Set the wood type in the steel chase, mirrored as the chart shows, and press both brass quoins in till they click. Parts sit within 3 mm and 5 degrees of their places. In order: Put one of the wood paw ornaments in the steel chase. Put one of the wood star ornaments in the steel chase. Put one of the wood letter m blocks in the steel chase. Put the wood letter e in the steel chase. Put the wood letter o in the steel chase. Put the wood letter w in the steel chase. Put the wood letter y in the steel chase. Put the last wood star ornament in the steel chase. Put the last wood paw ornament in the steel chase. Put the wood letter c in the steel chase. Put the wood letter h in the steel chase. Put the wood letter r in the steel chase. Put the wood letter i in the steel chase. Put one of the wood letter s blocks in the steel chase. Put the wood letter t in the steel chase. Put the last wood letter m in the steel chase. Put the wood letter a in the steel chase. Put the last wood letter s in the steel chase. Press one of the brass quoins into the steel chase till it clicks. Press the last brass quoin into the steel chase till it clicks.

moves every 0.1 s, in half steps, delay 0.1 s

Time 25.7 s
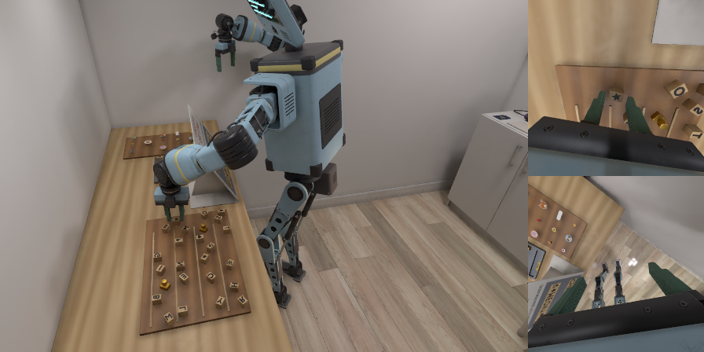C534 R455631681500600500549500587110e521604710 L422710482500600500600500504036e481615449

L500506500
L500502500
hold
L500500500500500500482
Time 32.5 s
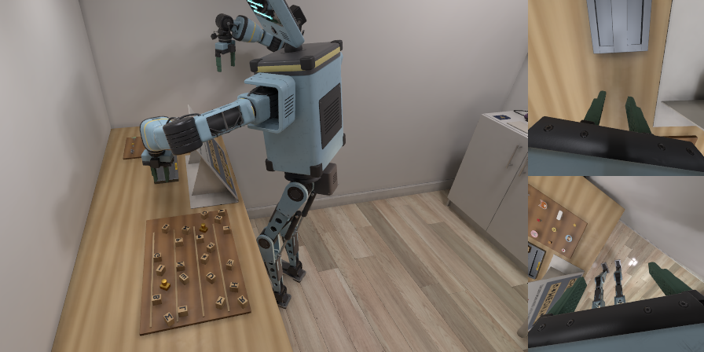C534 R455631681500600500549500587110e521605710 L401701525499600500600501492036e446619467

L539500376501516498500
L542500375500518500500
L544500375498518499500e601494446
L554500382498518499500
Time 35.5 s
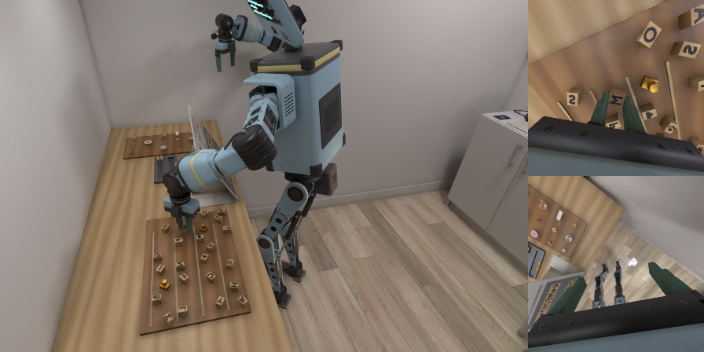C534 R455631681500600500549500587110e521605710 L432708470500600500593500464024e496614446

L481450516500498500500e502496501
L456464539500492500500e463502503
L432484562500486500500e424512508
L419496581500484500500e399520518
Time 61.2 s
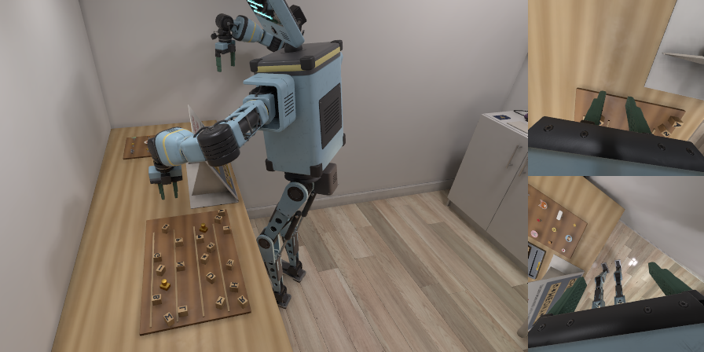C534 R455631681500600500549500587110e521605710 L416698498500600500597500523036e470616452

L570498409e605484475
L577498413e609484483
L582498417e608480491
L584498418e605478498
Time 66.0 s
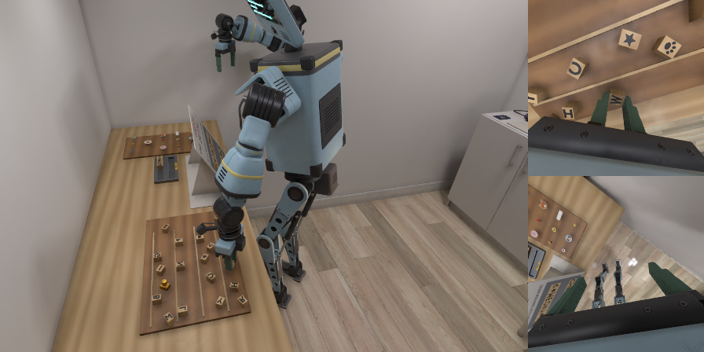C534 R455631681500600500549500587110e521605710 L476713431500600500532500595024e500586451

L500480500
L499454502
L492432510500502500500
L469436531500508500500
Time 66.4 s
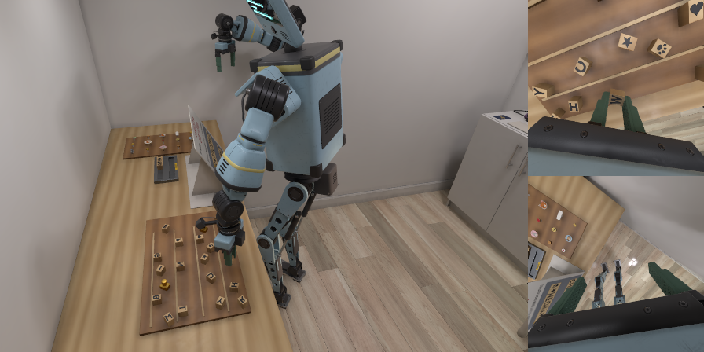C534 R455631681500600500549500587110e521605710 L475703432500600500532500595024e503579455

L444456558500514500500e470456523
L426480573500518500500
L420494579500520500500
L419500581500520500500
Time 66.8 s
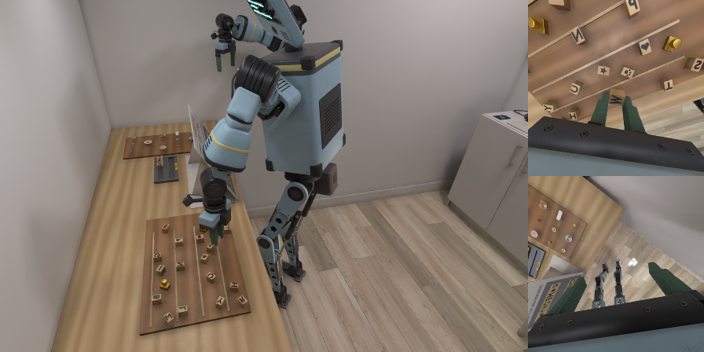C534 R455631681500600500549500587110e521605710 L460697447500600499544501590024e490571460

L420502584502520501500
L420502584502520501500e431502519
L421500582500518500500e437506520
L420502583500518500500e443512515
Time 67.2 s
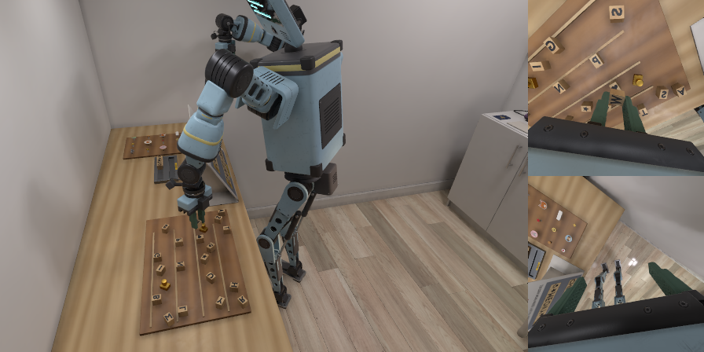C534 R455631681500600500549500587110e521605710 L443697465500600500557500582024e474571465

L418502583500520500500
L419500581500520500500
L420500583500520500500
L425500587501520503500
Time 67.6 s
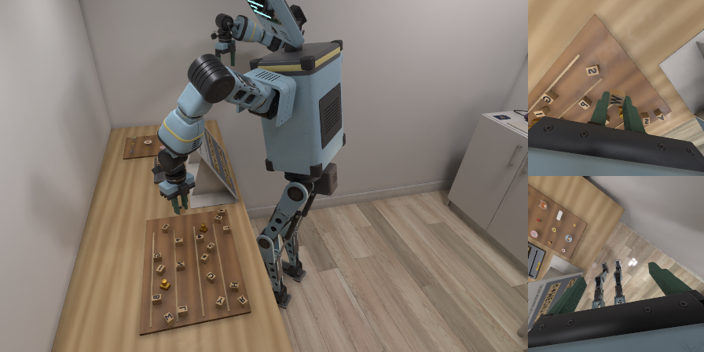C534 R455631681500600500549500587110e521605710 L425697484501600499569500573024e463577466

L433502590501520503500
L443502596500520500500
L452500595500518500500
L467500573502512501500
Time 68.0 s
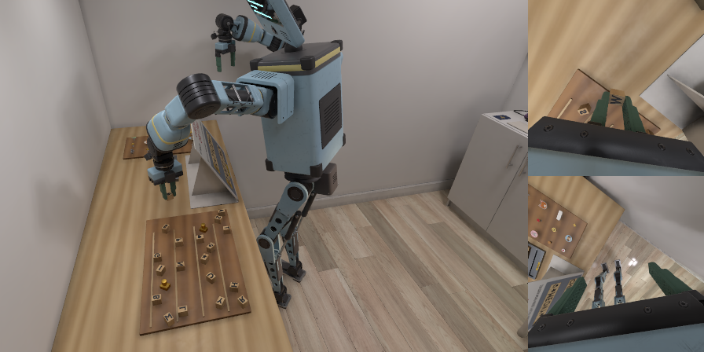C534 R455631681500600500549500587110e521605710 L412697505500600499579500562024e454591465

L481500546502508501500
L488500532499506502500e495548490
L489500530499506502500e495550492
L489500530502506501500e500564489
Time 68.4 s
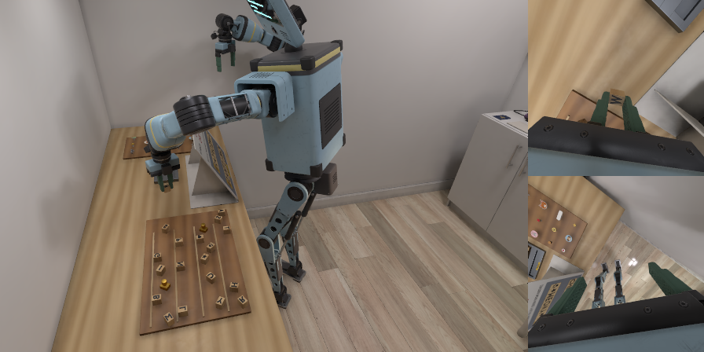C534 R455631681500600500549500587110e521605710 L409697512500600499581500558024e453600464

L490500528500506500500e510596485
L488500527e518636485
L485500529500504500500
L484502537500506500500
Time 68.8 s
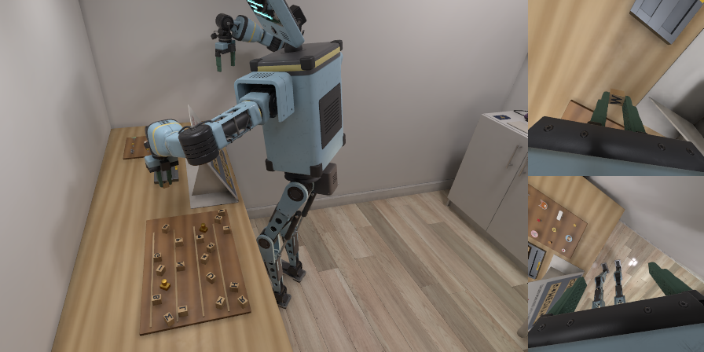C534 R455631681500600500549500587110e521605710 L406697519500600500584500555024e455629461

L482502549499508502500
L481502551499510502500
L479502558500510500500
L469502578500514500500
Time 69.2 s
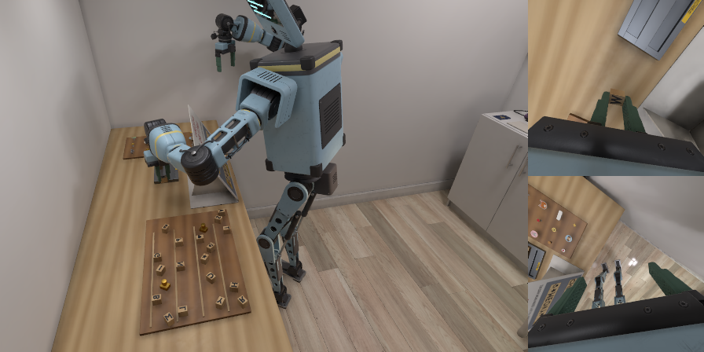C534 R455631681500600500549500587110e521605710 L402697529500600500587500549024e452643468

L461502599500518500500
L458500608500518500500e440536599
L458500608500518500500e442518598
L459502606500520500500
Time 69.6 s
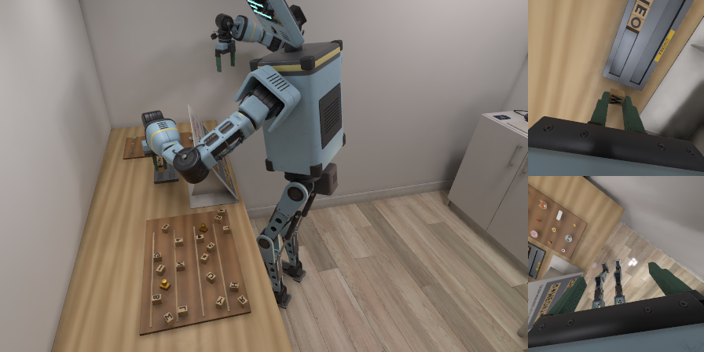C534 R454631681500600500549500587110e521605710 L393697554500600500594500535024e438655493

L464510598500518500500
L470528576501516503500
L479544550501512503500
L491538524
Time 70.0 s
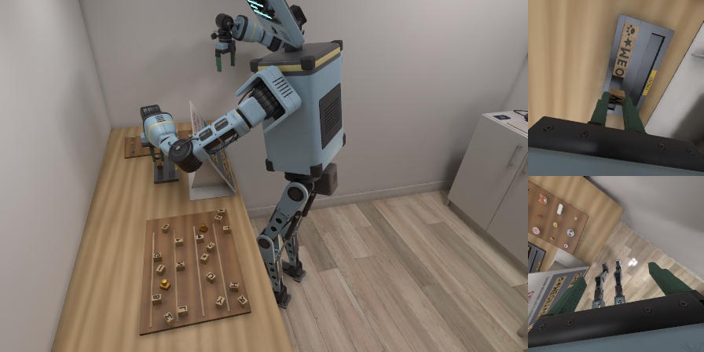C534 R455631681500600500549500587110e521605710 L387703571500600499597500523024e433658510

L497520508
L500510500
hold
hold
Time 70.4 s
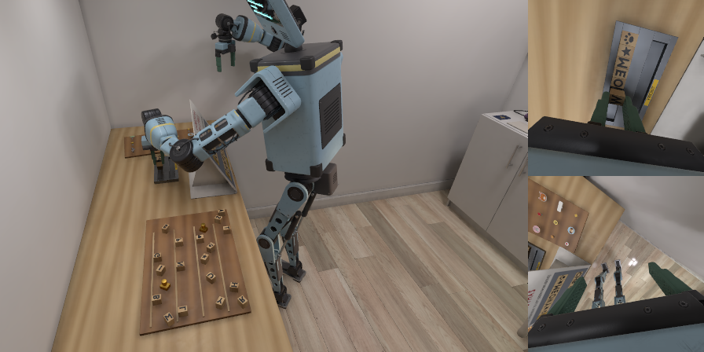C534 R455631681500600500549500587110e521605710 L386705573499600500597501523024e433659511

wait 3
L499500497
hold
hold
L499504502
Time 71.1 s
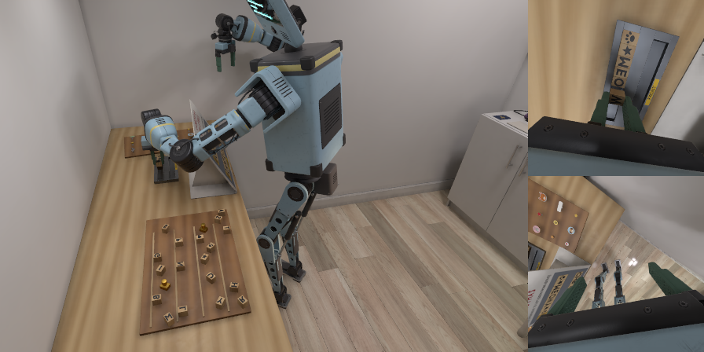C534 R455631681500600500549500587110e521605710 L386705572499600500597501523024e433659510

L500510504
L501516503
L500520500
L500522500
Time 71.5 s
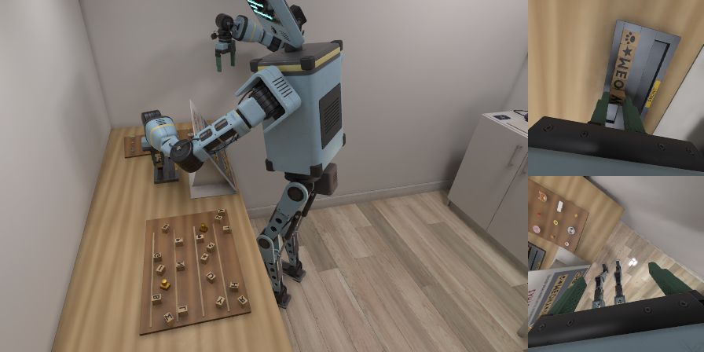C534 R455631681500600500549500587110e521605710 L386708572499600500597501523024e433660511

L500520500
L499516502
L499510502
L500506504
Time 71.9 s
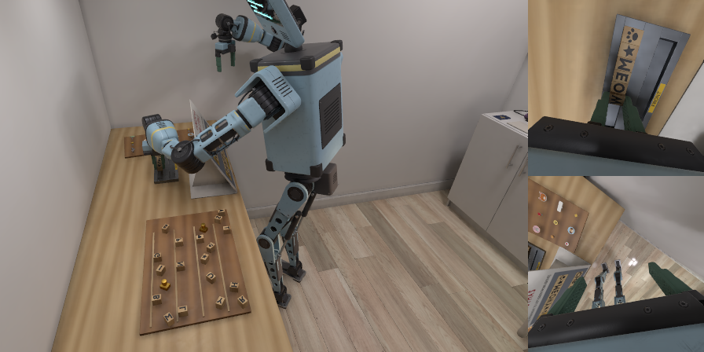C534 R455631681500600500549500587110e521605710 L386712572500600500597501523024e434661511

L500504504
L499502504
hold
hold
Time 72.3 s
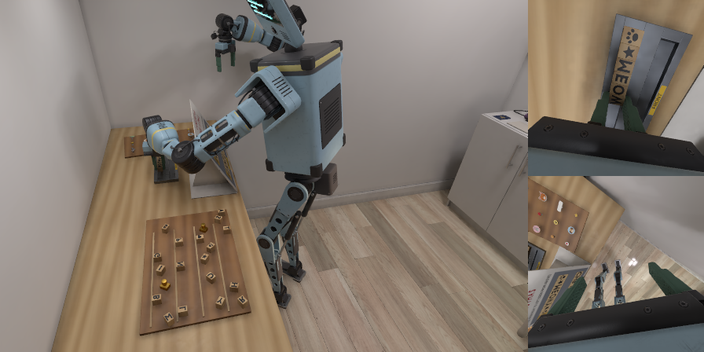C534 R455631681500600500549500587110e521605710 L386713573499600500597501523024e434661512

hold
L499500502500500500512
hold
hold
hold
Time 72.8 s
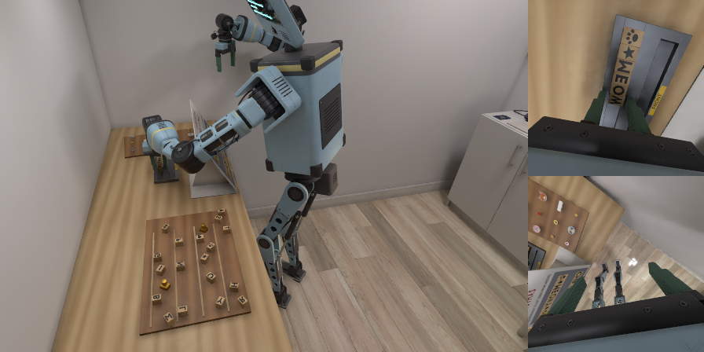C534 R455631681500600500549500587110e521605710 L386713573499600500597501523036e434661512

L499492502
L499478502
L500462500
L501452498
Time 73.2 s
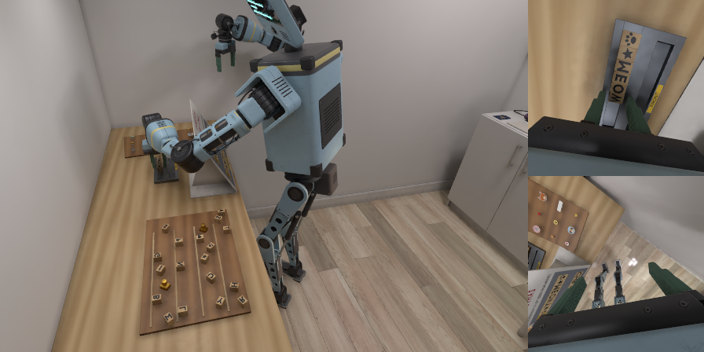C534 R455631681500600500549500587110e521605710 L386708573499600500597501523036e433660511

L500454500
L498466499
L498482499
L500492500
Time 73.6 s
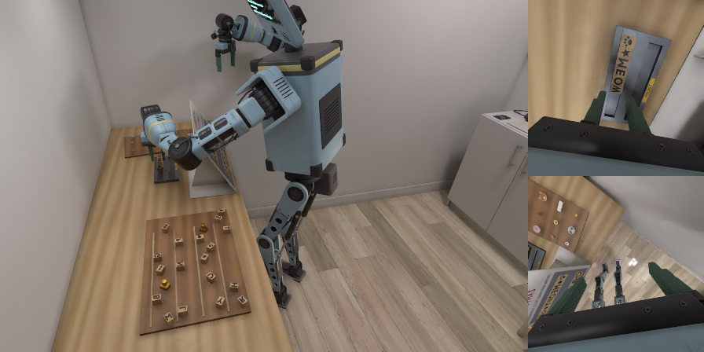C534 R455631681500600500549500587110e521605710 L386701573499600500597501523036e432657511

hold
hold
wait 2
Le492480493
Le484462486
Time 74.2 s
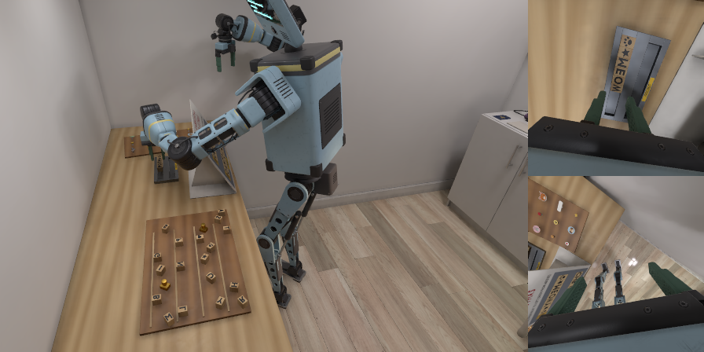C534 R455631681500600500549500587110e521605710 L386700573499600500597501523036e431657511

L500500500e483458483
L502504501501500498500e484462486
L500500500e485462488
Le486460491
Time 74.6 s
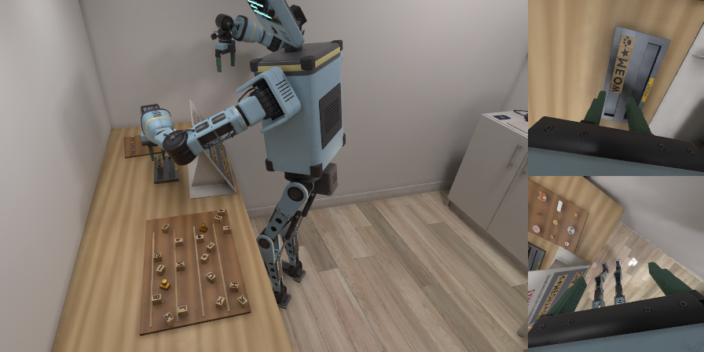C534 R455631681500600500549500587110e521605710 L386700573500600500597500523036e427647507

Le488460491
Le489462494
Le489462496
L500500500e490462498
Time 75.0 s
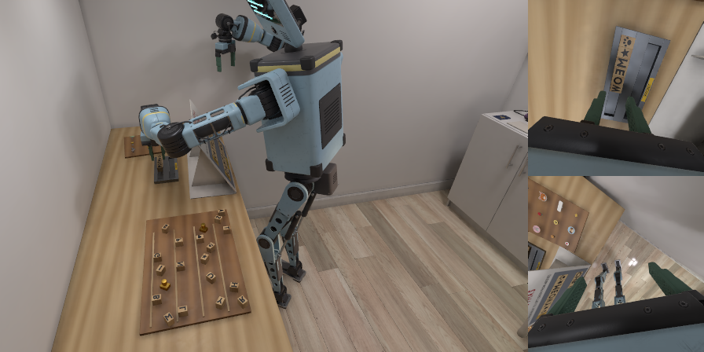C534 R455631681500600500549500587110e521605710 L386700573500600500597500523036e425638506

Le492462499
Le491462501
L502502501e490464503
Le492464504
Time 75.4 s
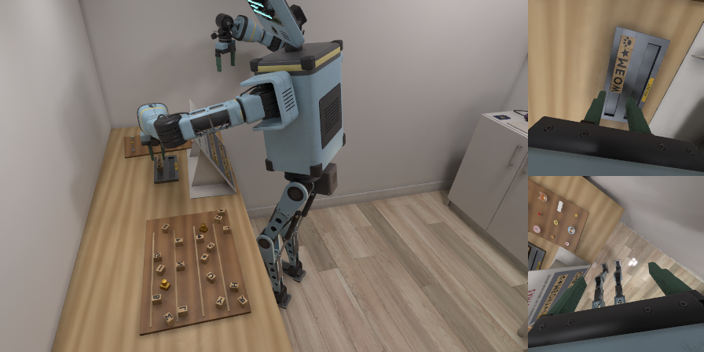C534 R455631681500600500549500587110e521605710 L386700573500600499597501523036e423630506

Le493462506
Le493464508
L500500500501500498500
hold
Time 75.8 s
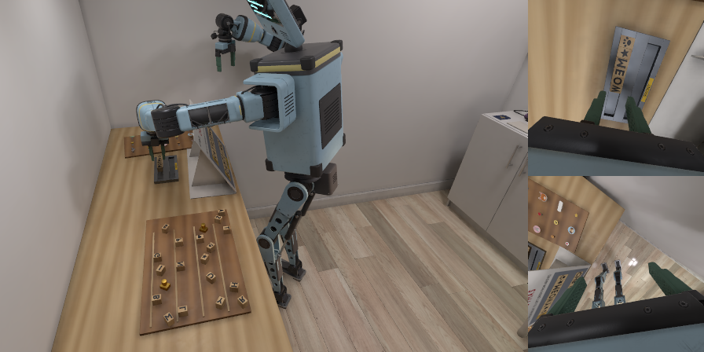C534 R455631681500600500549500587110e521605710 L386700573499600499597501523036e421624507

hold
hold
hold
B500500501
B504496509
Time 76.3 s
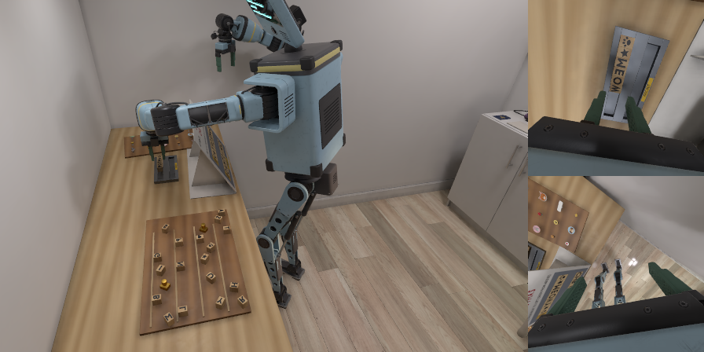C534 R455631681500600500549500587110e521605710 L386700573500600500597500523036e421623507

B511489524
B516485535
B516485533
B509491519
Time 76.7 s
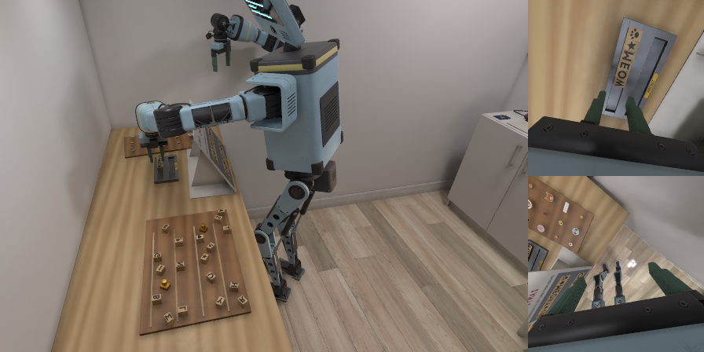C534 R445631681500600500542500591110e507605716 L385700568500600500595500530036e426623505

hold
hold
hold
hold
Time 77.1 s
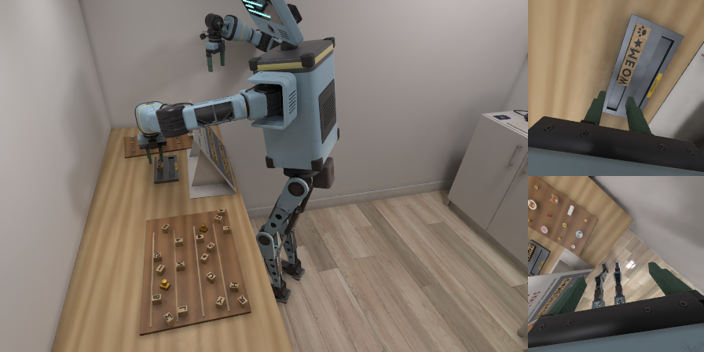C534 R443630680500600500540500592110e506605716 L385700566500600500595500532036e426623505

hold
hold
hold
hold
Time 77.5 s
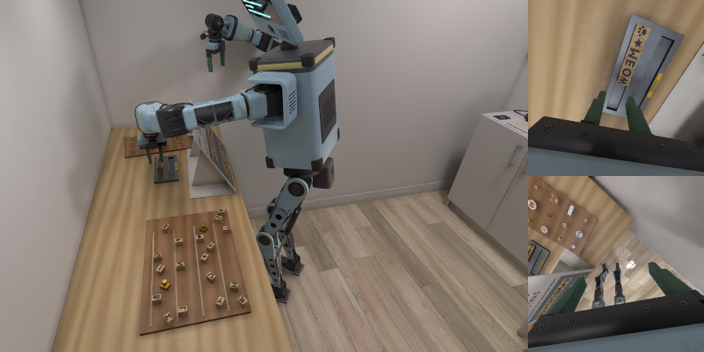C534 R443631681500600500540500592110e506605716 L385700567500600500595500532036e426623505

hold
L504500491500498500500
L511500477500496500500
L524500445500492500500
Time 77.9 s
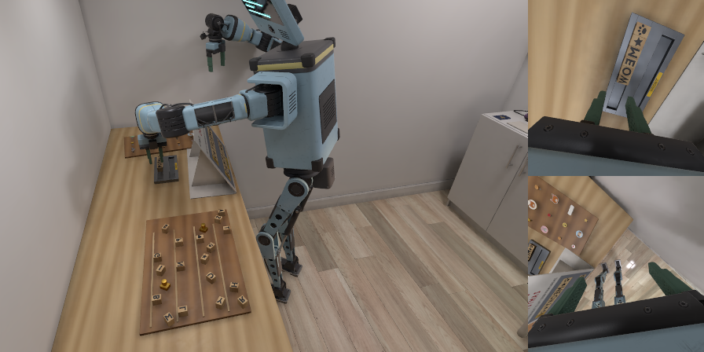C534 R443631681500600500540500592110e506605716 L386700566500600500594500533036e427623502

L538500412500488500500
L546500391500486500500
L550500382500484500500
L551500380500482500500
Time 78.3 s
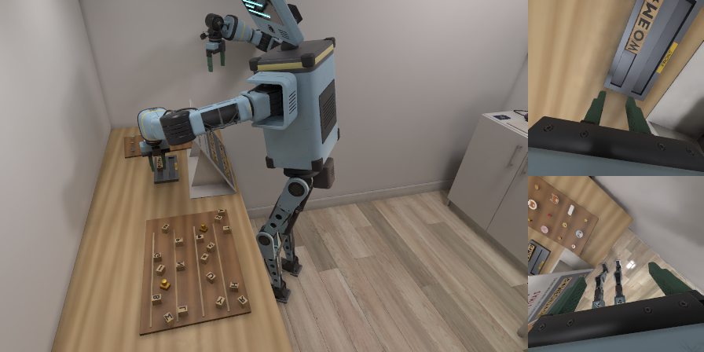C534 R443631681500600500540500592110e506605716 L394700545500600500591500542036e439621482

L553500381501482498500
L554502379499484497500
L554502379498484499500
L555500382500482500500
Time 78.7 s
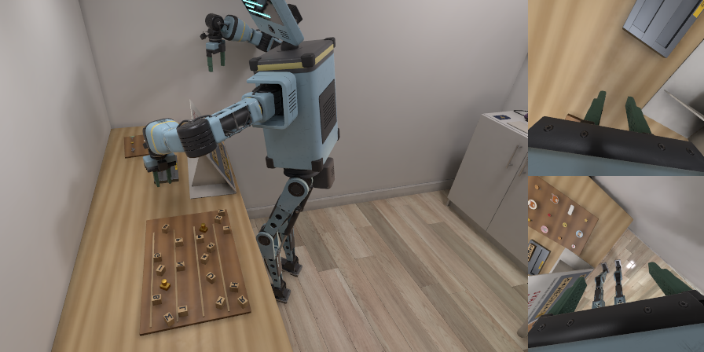C534 R443631681500600500540500592110e506605716 L404700522500600500585500552036e454620468

L558500384500482500500
L562500386498484499500e603488457
L563500384498484499500e606490465
L563500384500482500500e606490474
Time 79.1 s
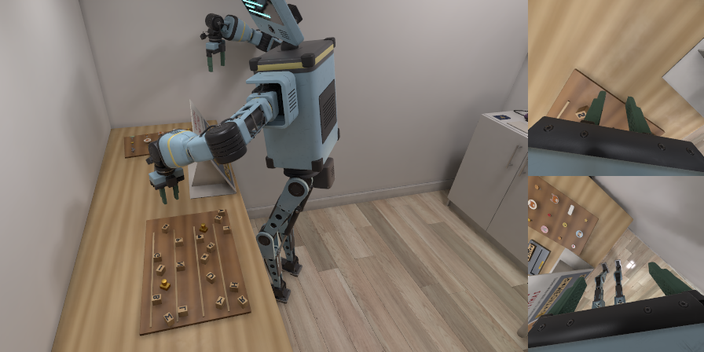C534 R443631681500600500540500592110e506605716 L417701495500600500578500563036e477616456

L565500385500482500500e597486483
L565502385501484498500e594486490
L562500386500484500500e584488496
L562500386498482499500e573490500
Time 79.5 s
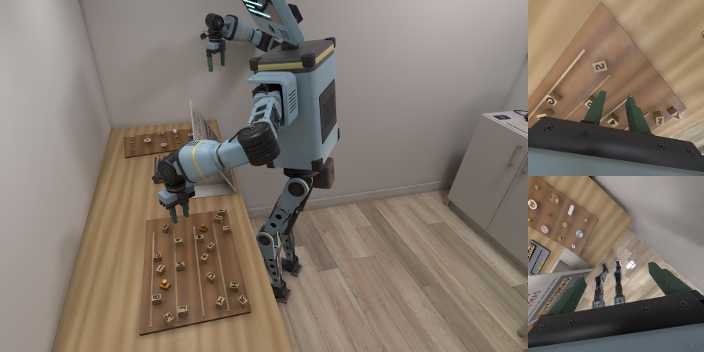C534 R443631681500600500540500592110e506605716 L431701470500600500569500573036e500614451

L562498386500482500500e565492503
L565502385500484500500e556496505
L565502385498484499500e546500507
L562500386498482499500e535504506
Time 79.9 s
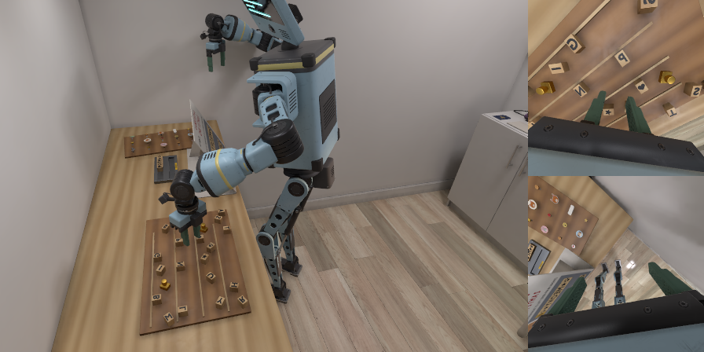C534 R443631681500600500540500592110e506605716 L446701441500600500557500582036e517612452

L564500386500482500500e525510503
L565504385500482500500e516516503
L562508386500484500500e502522501
L559514393498484499500e489528499
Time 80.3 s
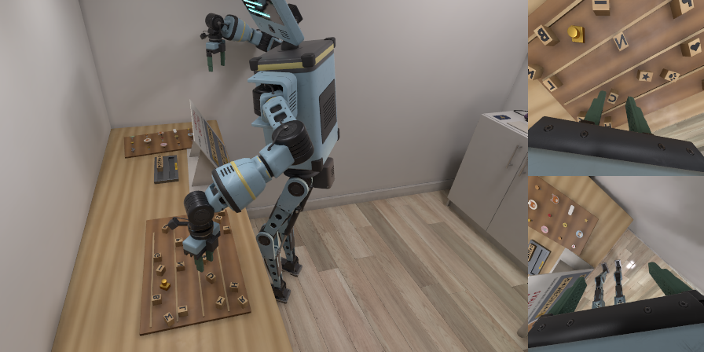C534 R443631681500600500540500592110e506605716 L460702415500600501545499589036e520616453

L551520409498486499500e481532498
L534520439498492499500
L516514468498496499500
L504506487
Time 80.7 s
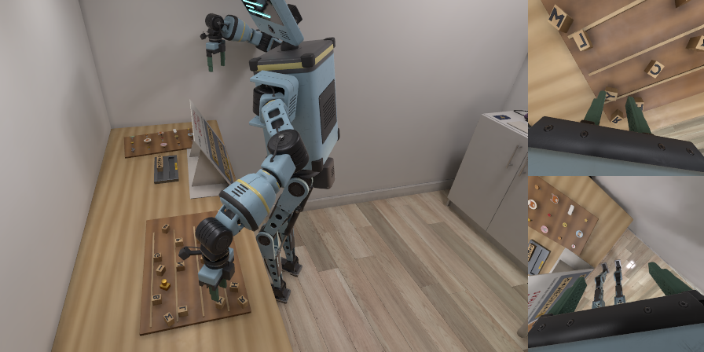C534 R443631681500600500540500592110e506605716 L470705398500600500538500593036e516622452

hold
L499500502
hold
L500502500
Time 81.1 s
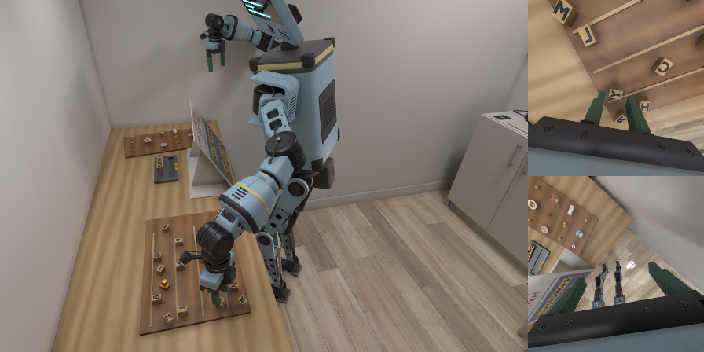C534 R443631681500600500540500592110e506605716 L470706397500600500537500593036e516622452

L501512498500498500500
L504522497
L504526497500498500500
L501524498
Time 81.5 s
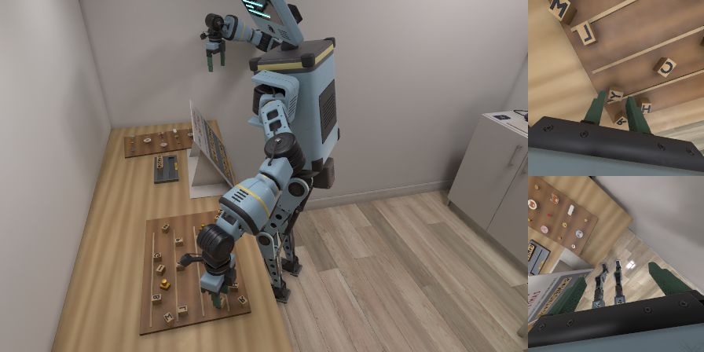C534 R443631681500600500540500592110e506605716 L470709396500600500536500593036e515624452

L498516499
L500508500
hold
hold
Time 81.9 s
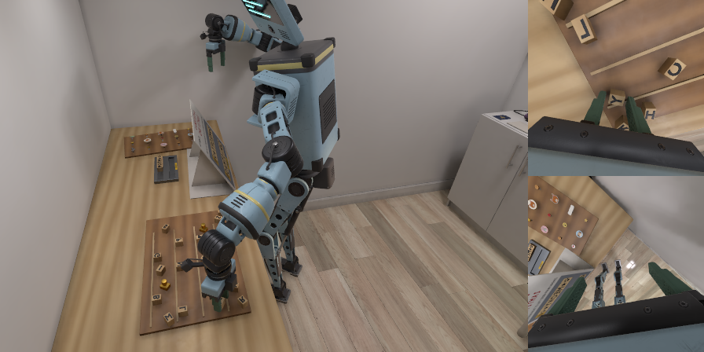C534 R443631681500600500540500592110e506605716 L470712396500600500536500593036e514626452

L500500500500500500482
hold
hold
hold
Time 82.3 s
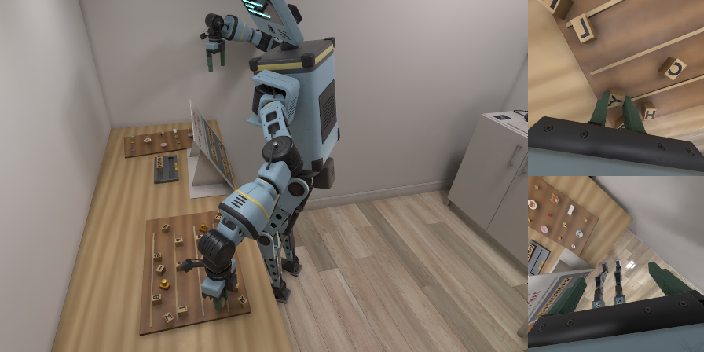C534 R443631681500600500540500592110e506605716 L470712396500600500536500593024e514626452

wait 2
L500482500
L499462502
L496450509500502500500
L487446523500504500500
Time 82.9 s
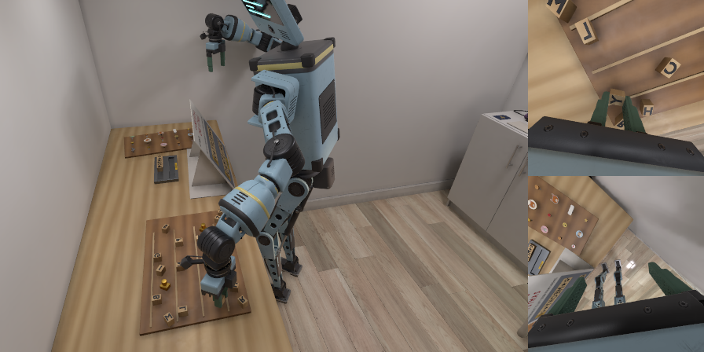C534 R443631681500600500540500592110e506605716 L470707397500600500536500593024e516621452

L470462552500508500500e525470503
L454484582502514501500
L442496601502516501500
L438498610500518500500e500478500
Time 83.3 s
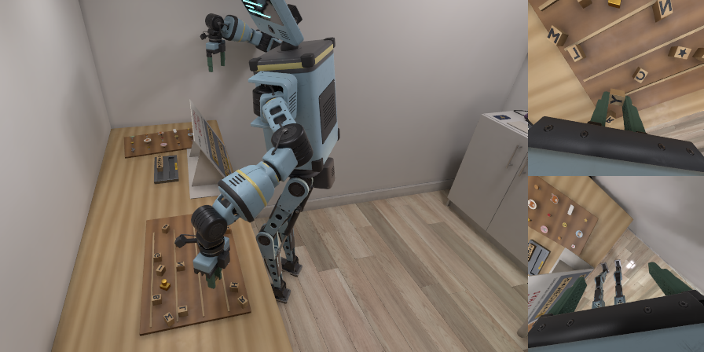C534 R443631681500600500540500592110e506605716 L462700411500600500544500590024e521614453

L435500615500520500500e490486497
L434500617502520501500e478490496
L435502615502518501500e465494494
L436502614502518501500e456500494
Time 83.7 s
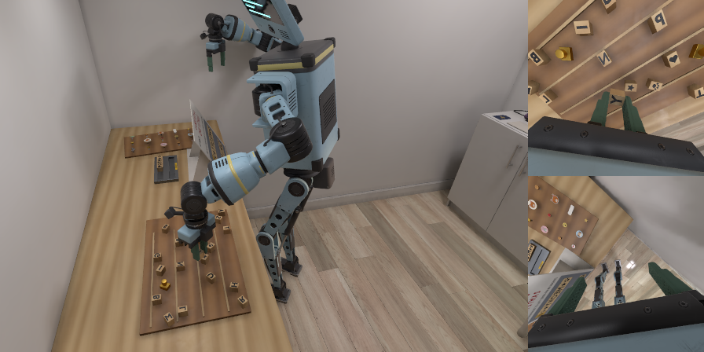C534 R443631681500600500540500592110e506605716 L449700436500600499556501583024e516611452

L435500615502520501500e447504494
L437500616501520498500e436506495
L435500615500520500500e426510497
L435502615500520500500e420514501
